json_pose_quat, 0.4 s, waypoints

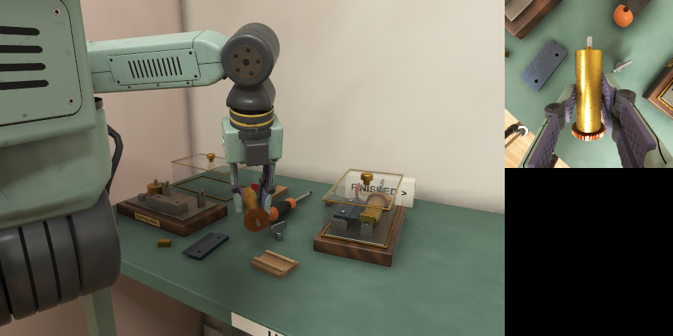R 586 4 917, 25 17 -96, 63 -78 3, 29. Base. Camera 80 -282 1143, 84 47 -28, 48 -88 -3
{"arm": {"position": [0.586, 0.004, 0.917], "rotation": [0.037, -0.932, -0.330, -0.145], "gripper": 0.029}, "base": [0.000, 0.000, 0.000]}

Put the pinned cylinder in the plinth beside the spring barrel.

{"arm": {"position": [0.608, 0.058, 0.936], "rotation": [0.048, -0.983, -0.064, -0.166], "gripper": 0.000}}
